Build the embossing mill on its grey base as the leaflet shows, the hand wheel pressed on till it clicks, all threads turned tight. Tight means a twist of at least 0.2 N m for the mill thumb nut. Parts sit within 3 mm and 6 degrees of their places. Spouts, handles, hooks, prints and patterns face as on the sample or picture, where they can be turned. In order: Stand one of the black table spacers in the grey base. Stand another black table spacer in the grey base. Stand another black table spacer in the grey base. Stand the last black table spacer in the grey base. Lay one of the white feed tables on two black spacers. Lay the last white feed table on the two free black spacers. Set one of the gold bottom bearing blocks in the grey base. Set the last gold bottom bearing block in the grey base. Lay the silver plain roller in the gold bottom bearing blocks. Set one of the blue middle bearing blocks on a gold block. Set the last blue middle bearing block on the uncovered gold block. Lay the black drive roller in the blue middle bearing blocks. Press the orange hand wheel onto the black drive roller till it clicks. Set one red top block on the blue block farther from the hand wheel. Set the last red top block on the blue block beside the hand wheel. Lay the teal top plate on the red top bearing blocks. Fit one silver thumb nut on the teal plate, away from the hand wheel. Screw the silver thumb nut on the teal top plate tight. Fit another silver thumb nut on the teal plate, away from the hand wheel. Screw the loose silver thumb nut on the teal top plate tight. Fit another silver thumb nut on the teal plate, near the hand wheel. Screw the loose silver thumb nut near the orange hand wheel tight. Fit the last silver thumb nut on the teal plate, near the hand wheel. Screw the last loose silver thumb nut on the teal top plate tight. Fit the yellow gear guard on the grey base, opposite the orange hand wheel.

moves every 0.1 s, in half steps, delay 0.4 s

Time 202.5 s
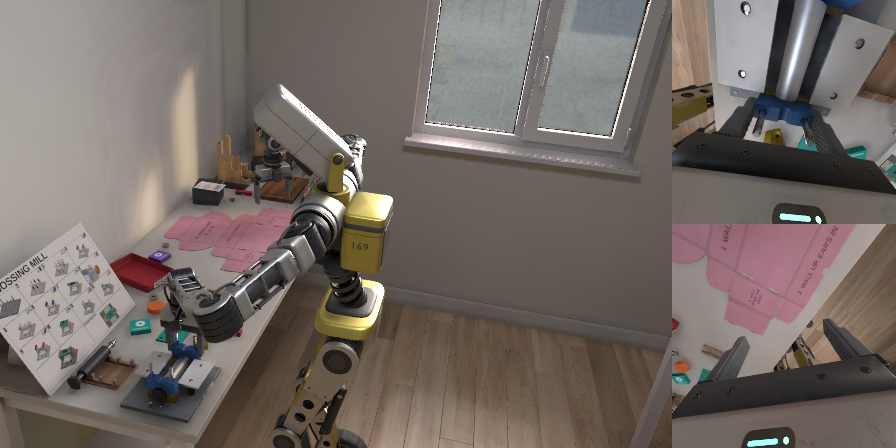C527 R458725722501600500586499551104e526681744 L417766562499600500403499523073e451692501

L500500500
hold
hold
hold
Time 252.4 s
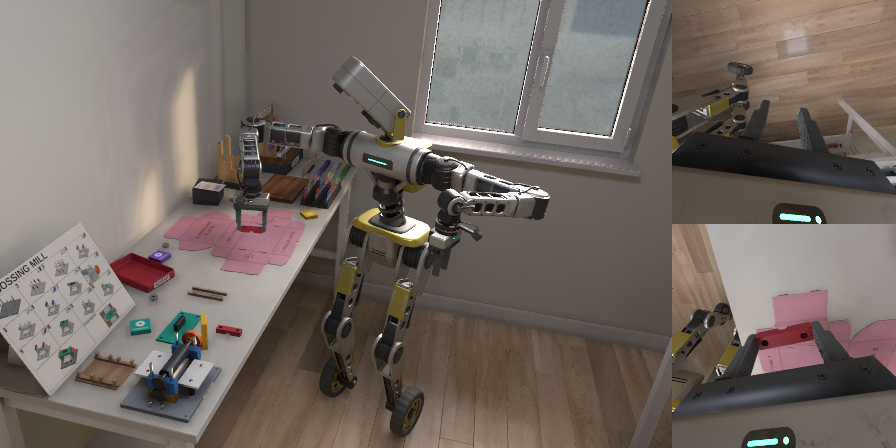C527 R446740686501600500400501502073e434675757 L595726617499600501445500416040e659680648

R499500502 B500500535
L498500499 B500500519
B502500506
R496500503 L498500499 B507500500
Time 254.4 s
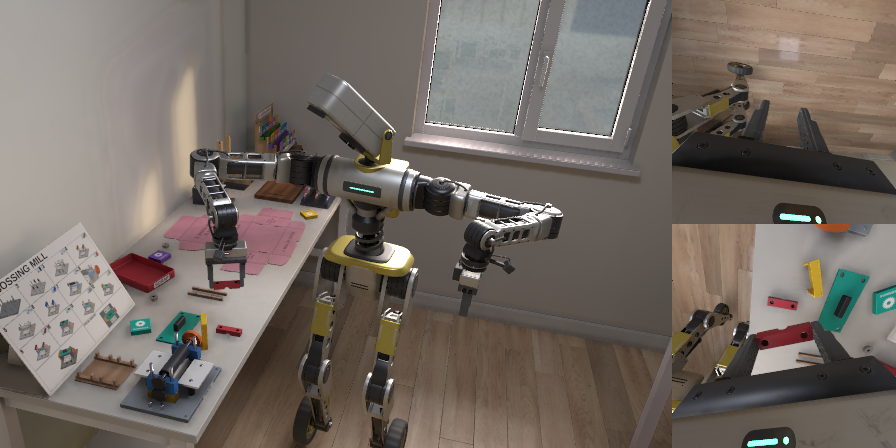C527 R434740597501600500402500480073e408675664 L594726560499600501464500407040e651680605

B553500500
B548500499
B541500499
B533500500
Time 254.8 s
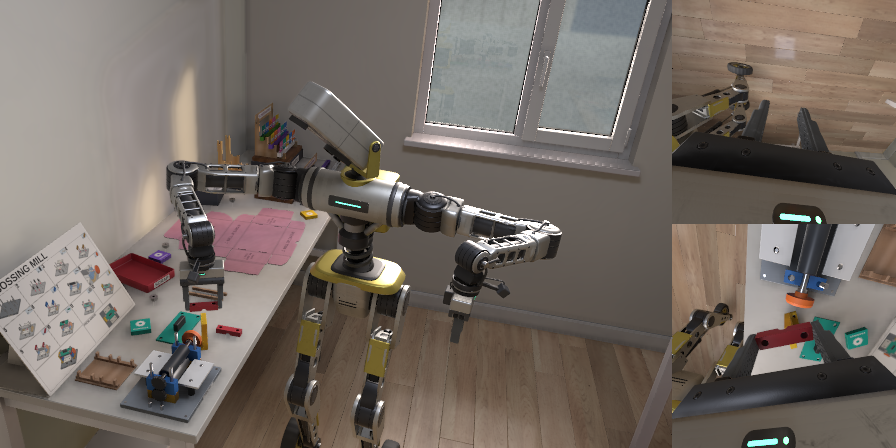C527 R424740571501600500402501480073e398675638 L584726534499600501464500407040e641680578

B525500500
B518500500
B510500500
B502500496
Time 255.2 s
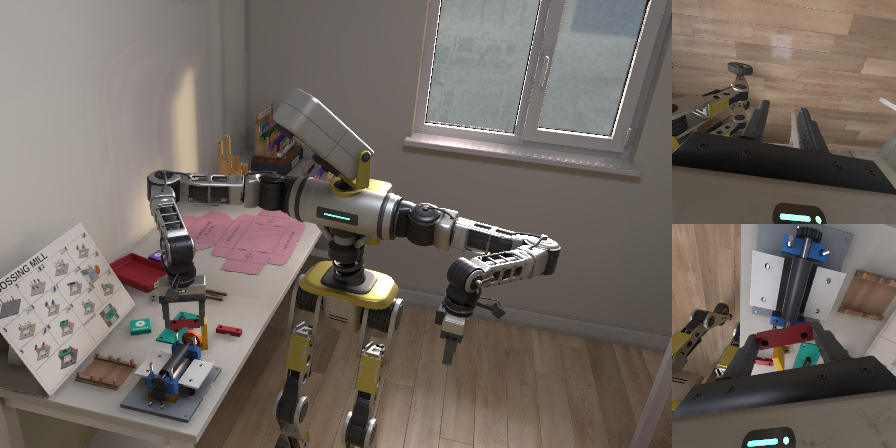C527 R417740553501600500402501481073e391675620 L577726516499600501464500407040e634680561

B499500485
B499500469
L496500498 B500500454
R497500501 B501500443
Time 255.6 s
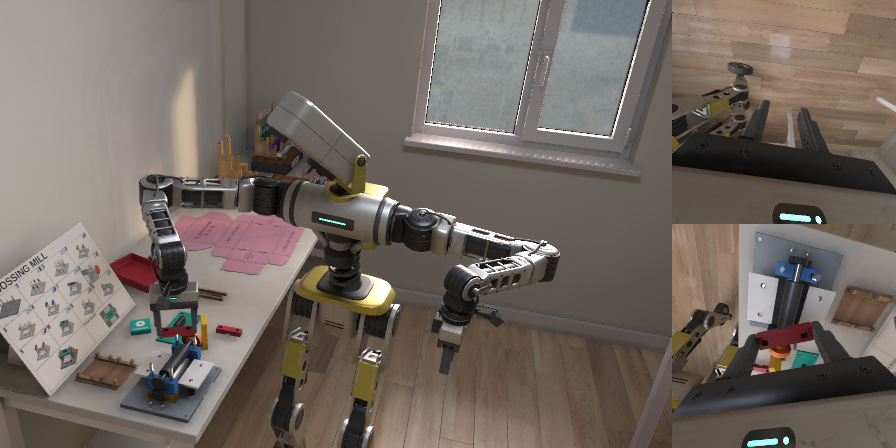C527 R415740549501600500402501481073e389675616 L575726511499600501464500407040e632680555

R498500504500502500500 B501500436
B500500433
B500500434
L500500500 B500500440
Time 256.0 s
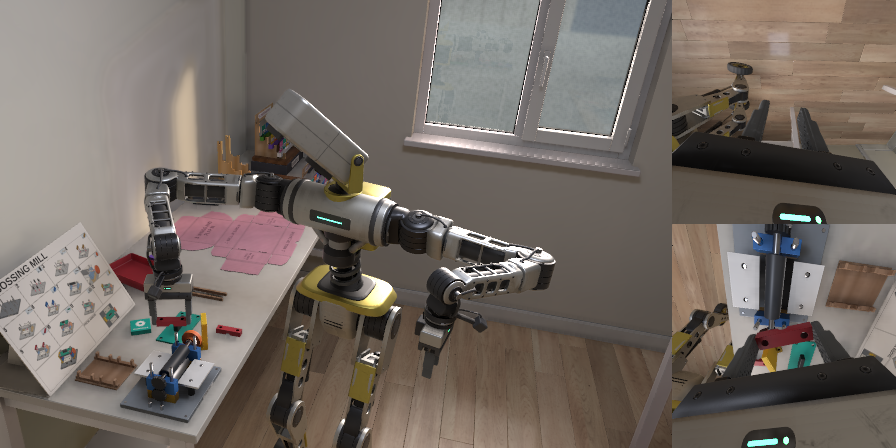C527 R407740564500600500400500494073e390675634 L560726505499600501452500412040e622680541

B500500450
B500500464
R500498498 L502500500 B500500479
hold
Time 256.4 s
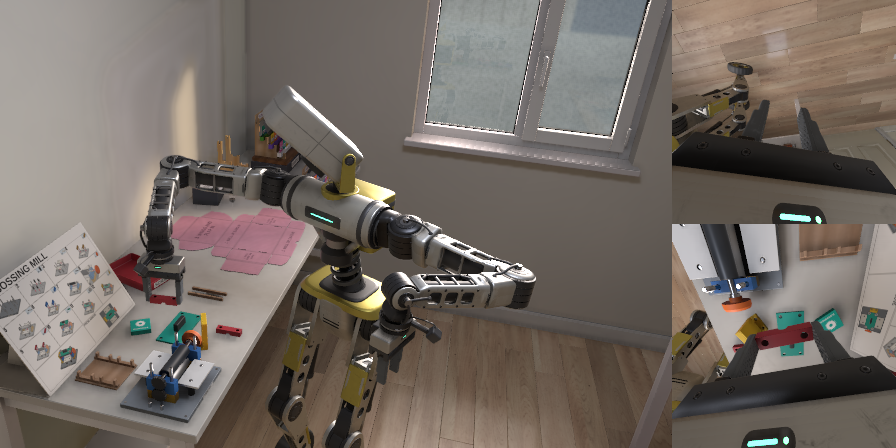C527 R398740585500600499401500513073e393675654 L538726500499600501437500422040e608680526

R502500496500498500500 L502500500
R502500498 L502500500
hold
hold
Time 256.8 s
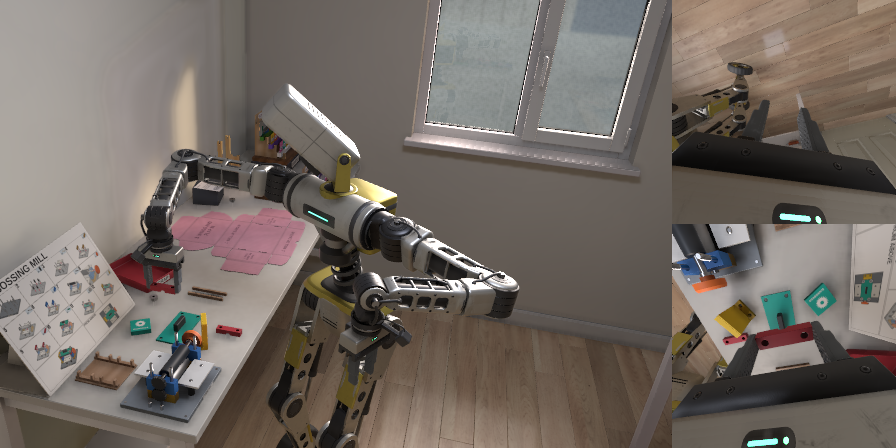C527 R395740597500600499402500522073e398675668 L527726499499600501430500429040e596680516

R503500490
R506502478
R508502459
R512502443
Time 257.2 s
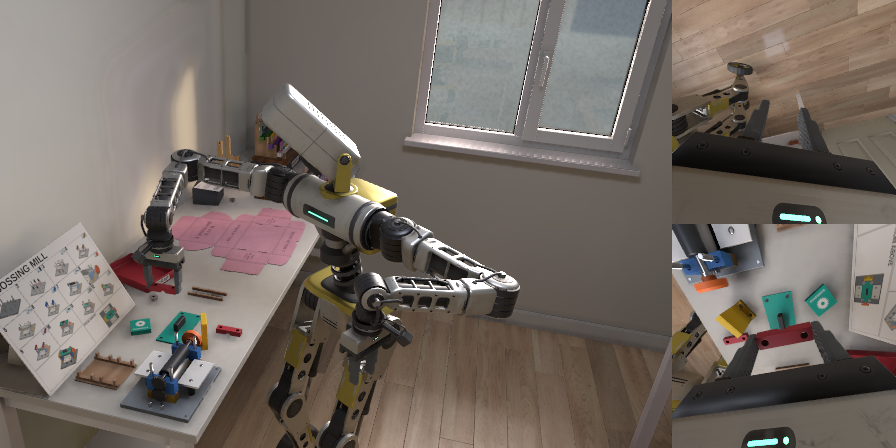C527 R395740596500600499402500521073e398675668 L527726499499600501430500429040e597680517

R515504425500502500500
R519506411
R521506406
R521506406e511500407
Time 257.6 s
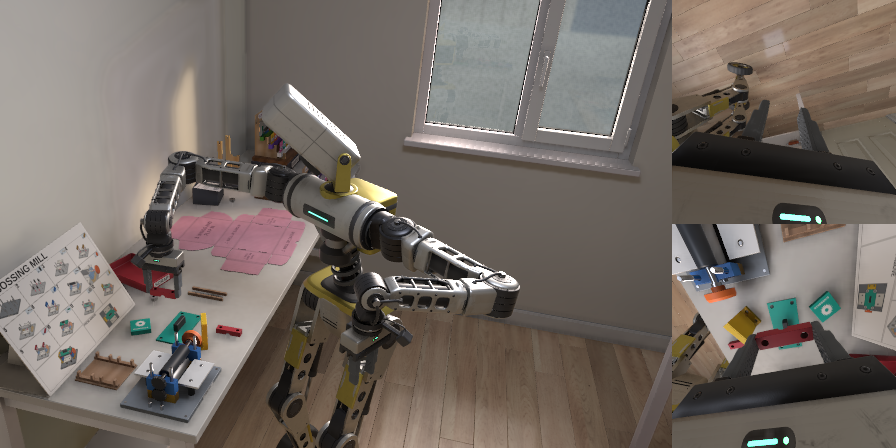C527 R397740588501600500402501521073e396675659 L527726499499600501430500429040e597680517

R521504408498502502500e517500409
R519504407e525500406
R519506405 Le500504500
R519504405500502500500
